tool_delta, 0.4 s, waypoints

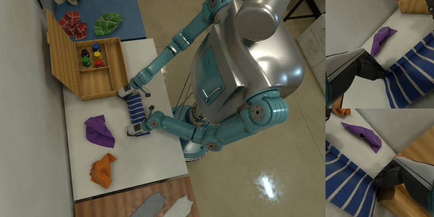R -62 1243 540, 0 100 0, -96 0 -28, 0, tips 14 41 126, 20 52 126, 3 49 126. L -4 1244 339, 0 100 -1, 96 0 27, 0, tips 14 -39 125, 18 -52 126, 5 -49 125. Base. Camera 1275, 11 92 36, 99 -12 0

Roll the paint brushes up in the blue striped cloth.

R500503510t503526490i500482492m502491495 L500497509500500500500t503477491i501517493m500505497 B500500500
